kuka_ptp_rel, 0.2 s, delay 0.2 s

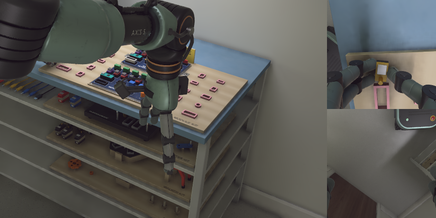R joints -24 88 132 72 -74 -46, 327 -369 1069, 0 0 -100, 0 100 0, 126, tips 0 -75 146, 12 74 147, -12 74 147. L joints -48 53 99 46 -48 -131, 170 477 814, 0 0 -100, 77 63 0, 13, tips 0 15 146, 12 -14 147, -12 -16 146. Torso joints 877. Base. Camera 127 -1007 1584, 26 79 -55, 96 -27 6

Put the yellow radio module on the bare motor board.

R: PTP_REL {A1 -0.36, A2 0.84, A3 0.00, A4 0.32, A5 0.80, A6 0.25}
L: PTP_REL {A1 -2.49, A2 5.06, A3 4.03, A4 0.21, A5 0.59, A6 6.00}
L: GRIP(0.0)
